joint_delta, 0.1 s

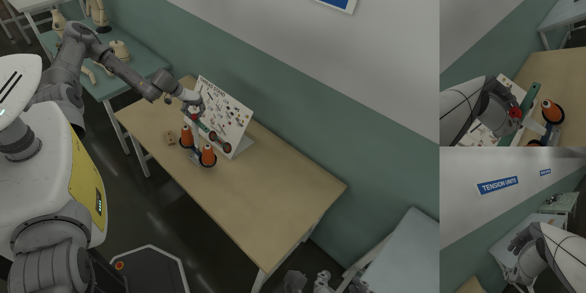R joints -3 80 18 134 56 -62 106, 564 -426 638, 51 57 -65, 74 -67 0, 36, tips 14 24 134, 26 77 136, 7 77 135, -11 43 71. L joints 20 91 -54 126 31 -37 64, 511 422 328, 0 1 -100, -99 15 1, 20, tips 15 -31 134, 26 -66 135, 7 -68 135, -11 -46 60. Torso joints 924. Base. Camera 307 -472 1192, 22 60 -77, 94 -35 0

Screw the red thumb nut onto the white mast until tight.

R501500500500500500500500t500499500m500500500r500500500 L602536398471707648187485t503464485i497517493m498518492r500500500
